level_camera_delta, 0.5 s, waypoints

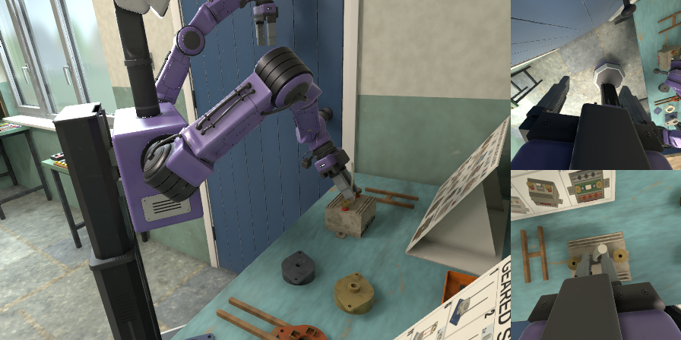R 234 438 869, 48 81 -34, -58 0 -81, 22. L 37 39 1316, 0 100 0, 34 0 -94, 94. Base. Camera 543, -3 37 93, 100 8 0

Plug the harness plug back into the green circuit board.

R500514500501500500478 L501501500500500500500 B501500500
